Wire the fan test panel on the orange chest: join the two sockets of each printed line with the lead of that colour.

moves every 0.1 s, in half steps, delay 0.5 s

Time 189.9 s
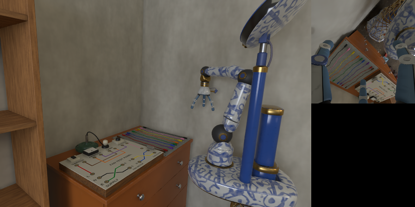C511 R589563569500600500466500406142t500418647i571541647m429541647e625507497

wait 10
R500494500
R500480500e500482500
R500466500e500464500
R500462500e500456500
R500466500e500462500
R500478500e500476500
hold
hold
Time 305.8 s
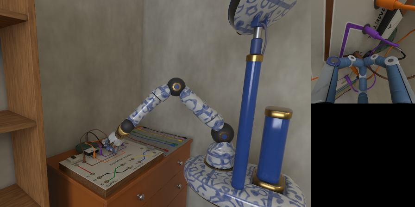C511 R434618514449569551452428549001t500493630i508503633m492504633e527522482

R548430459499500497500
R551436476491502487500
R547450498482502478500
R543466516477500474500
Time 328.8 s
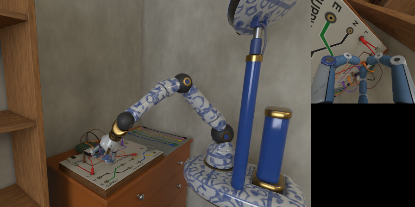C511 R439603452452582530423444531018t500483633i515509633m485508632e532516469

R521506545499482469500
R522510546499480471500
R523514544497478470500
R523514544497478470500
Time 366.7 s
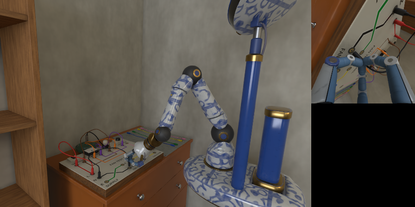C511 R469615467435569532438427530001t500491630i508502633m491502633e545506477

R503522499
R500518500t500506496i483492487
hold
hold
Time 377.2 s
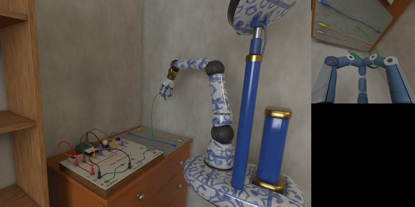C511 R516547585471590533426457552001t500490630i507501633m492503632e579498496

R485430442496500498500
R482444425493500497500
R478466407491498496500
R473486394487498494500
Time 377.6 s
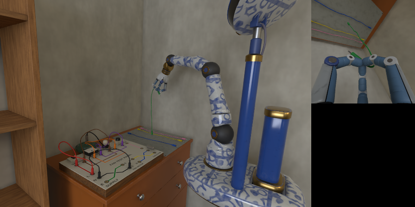C511 R507537586467587537428451550001t500490630i507501633m492503632e575499499

R472496387484498492500
R472496387484498492500
R473496390484498492500
R473498390486498493500
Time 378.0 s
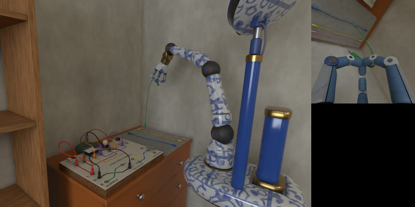C511 R503519572467588535428453551001t500490630i507501633m492503632e574498495

R472506391486498493500
R475518395487500494500
R478534407493500497500
R480546417
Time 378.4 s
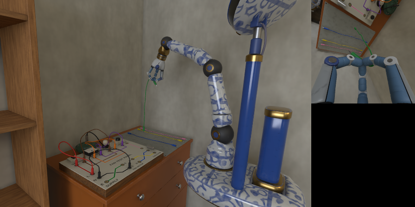C511 R497517547471592526425461554001t500490630i507501633m492503632e574497488

R479556423
R476566429499500502500
R468576436503498508500
R463586438507498512500
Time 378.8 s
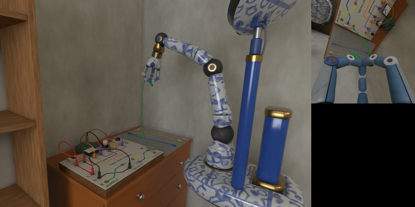C511 R491519523475595517423470557001t500490630i507501633m492503632e573496484

R459586436509500513500
R460582430509500513500
R463578420508498515500
R466572413508498515500
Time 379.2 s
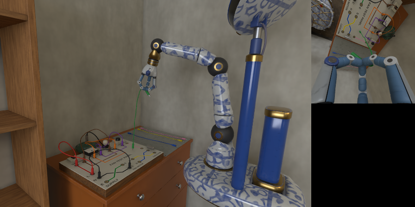C511 R486531506476596516423471557001t500490630i507502633m492503632e577495477

R469566408509500513500
R470562406509500513500
R469562403509498513500e446512512
R470562406507498512500
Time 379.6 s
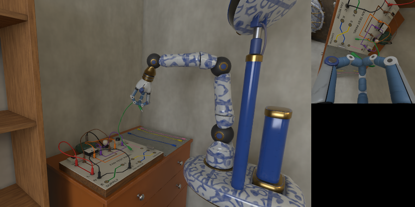C511 R477550492468592523426460555001t500490630i507502633m492503632e579494474

R469562408507500512500
R470562404509500513500
R470562404509498513500
R470564408507498512500
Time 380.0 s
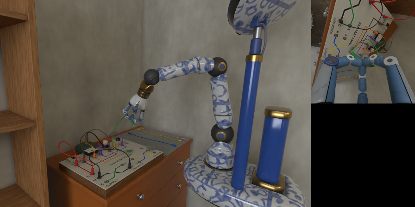C511 R470565472459586530431449551001t500490630i507502633m492503632e573495474

R468572423507500512500
R466580442507500512500
R466586473506500510500e435554469
R467586500506500507500
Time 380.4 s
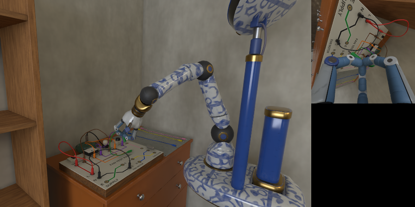C511 R463579451451580535435439547001t500490630i507502633m492503632e555501473

R472572513
R482552516501500503500
R492528512501500503500
R497508505
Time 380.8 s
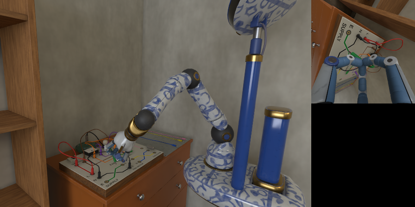C511 R455594434444573540441431542001t500490630i507502633m492503632e538512463

hold
hold
hold
hold
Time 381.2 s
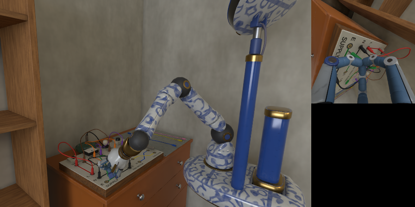C511 R449610435442569542443428540001t500490630i507502633m492503632e529521459

R499498502
hold
R499500502
hold
hold
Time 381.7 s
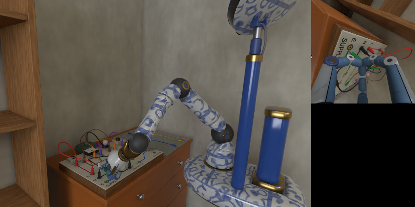C511 R449611435441569542444428540001t500490630i507502633m492503632e528521459

R495502502494500504500
R488506501490502506500
R490510502493502506500
R496510503496500503500
R499510506
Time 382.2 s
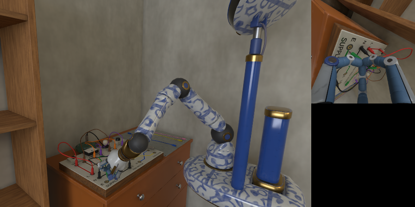C511 R448611436441569542444428540001t500490630i507502633m492503632e528521459

R497512512
R497510507
R499506502
R502504501
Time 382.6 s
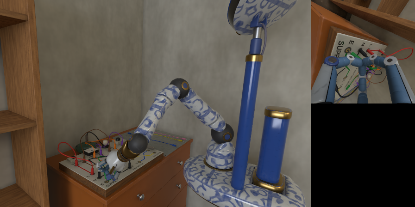C511 R446613436439569540447428544001t500490630i507502633m492503632e528521460

hold
hold
hold
R508504493504500497500t500504498i487495491m512495491
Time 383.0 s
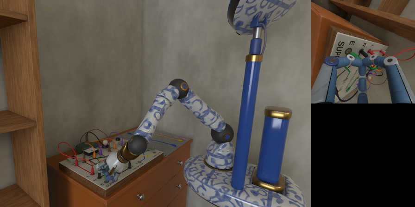C511 R446615437439569539447428544001t500490630i507502633m491503632e527522460

R516508485507498494500t500506496i485493488m514494489
R513514486
R504520495t500506496m515493489
R502522501
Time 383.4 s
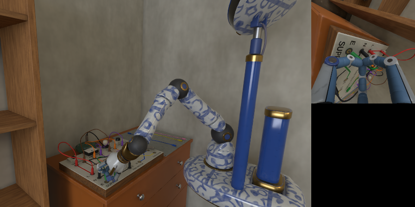C511 R446615437439569539447428544001t500490630i507502633m491503633e527522460

R502526501
R500520500
hold
Ri484491488
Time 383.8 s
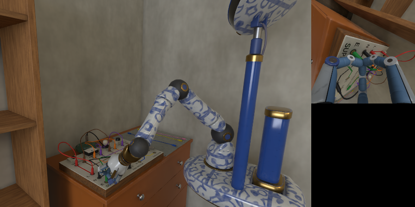C511 R448616435440569541445427542001t500491630i507502633m492503632e527523459

hold
Rt500504497
R499510502t500501499i489494492m510494493
R500502500t500495501i500500497m501500497
R504498497t500491503i507504500m494504500
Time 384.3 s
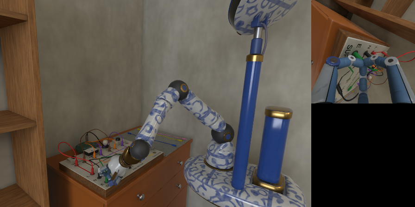C511 R449618435440568541446427542000t500493629i507504633m492505632e526524458

R509490495i508505500m493505501
R519474489501500498500i507505501m493504502
R524460487m497502501
R522438500504496491500i501501500m499500500
R521420517507492481500e536458535
R514426536508488475500
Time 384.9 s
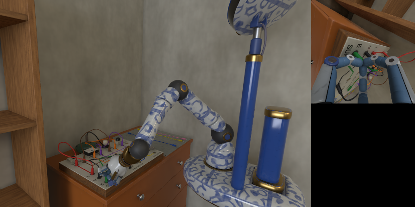C511 R449618435440569541445428542005t500488631i508504631m491505631e526523458

R504446548509484471500
R498472550508484469500
R500492551508484469500
R500504551508482469500
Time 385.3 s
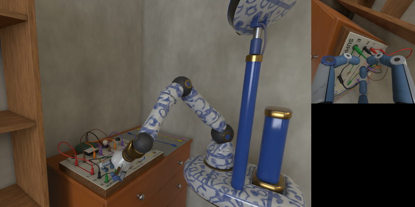C511 R453609433442570541442429540018t500483633i515509632m485509633e531518459

R501506549508482469500
R501506549507482468500
R501506549506482469500
R500508551503482470500
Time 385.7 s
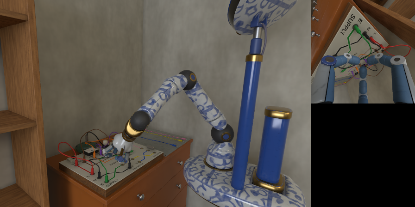C511 R456597443453579540424441528018t500483633i515509632m485508633e537512468

R501508549503480470500
R500506551503480470500
R501508549501480470500
R501508549499480469500
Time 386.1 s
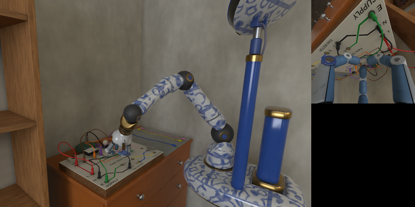C511 R456598453468587539409460514018t500483633i515509632m485508633e535513475

R501508549501480470500e478530532
R501508549499480471500
R501508549497480470500
R501508549497478470500
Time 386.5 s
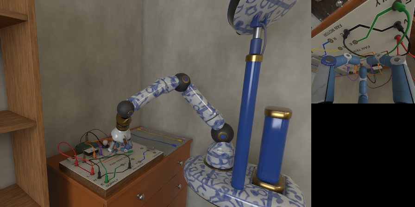C511 R457600465483591537402482499018t500483633i515509632m485508633e532516482

R501508549496478471500
R501508549496480471500
R503512550496480471500
R501520554493480472500
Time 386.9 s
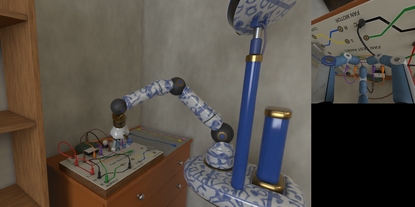C511 R458602475499594535401505484018t500483633i515509632m485508633e528522489

R501528558491480472500
R502538561493482472500
R502544556493484477500
R502536543494486484500
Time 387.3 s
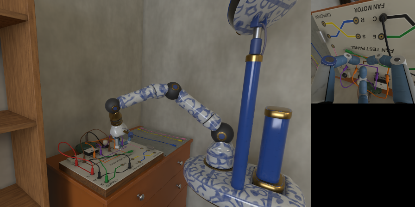C511 R459604486515593532409526468018t500483633i515509632m485508633e524529493

R501524531496490489500
R502512514498496495500
R501504503
hold
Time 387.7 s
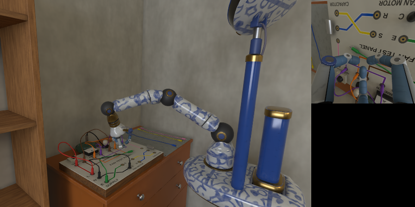C511 R460610499531590530422542453018t500483633i515509632m485508633e518539497

hold
hold
hold
R510512507500502500500
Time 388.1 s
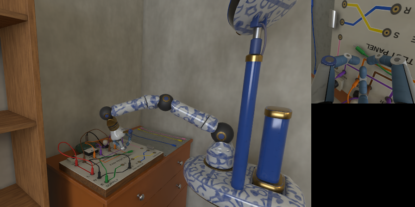C511 R460616506537588528430547446018t500483633i515509632m485508633e516545499

R522526515
R524534516501504498500
R519536511e506508520
R511534505e503510517
R505524504e500510509
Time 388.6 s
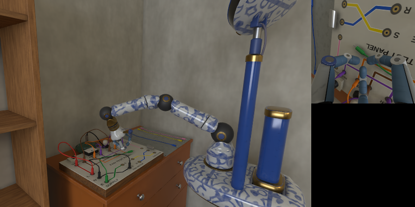C511 R460616506537588529430547446018t500483633i515509632m485508633e516545499

R500512500
Rt500504501i496498500m504498500
Rt500504501i496498501m504499501
Rm504499501
